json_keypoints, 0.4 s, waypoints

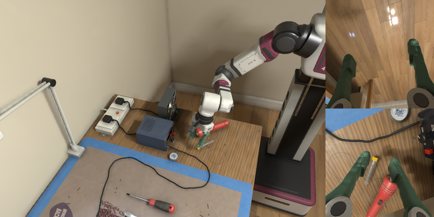R 384 -468 823, 20 -17 -97, -59 -81 2, 37. L 561 212 873, 0 0 -100, 0 100 0, 100. Camera 1013 -307 1703, -62 -30 -72, -36 93 -8
{"right": {"points": [360.1, -447.3, 938.4, 400.6, -444.9, 821.9, 367.0, -491.1, 823.2]}, "left": {"points": [561.2, 212.2, 993.0, 561.4, 272.2, 873.0, 561.3, 152.2, 873.0]}}

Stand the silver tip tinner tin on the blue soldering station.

{"right": {"points": [433.0, -521.0, 943.1, 471.9, -511.1, 824.7, 443.3, -574.6, 830.7]}, "left": {"points": [562.0, 211.9, 992.5, 562.0, 272.0, 872.5, 562.0, 152.0, 872.5]}}
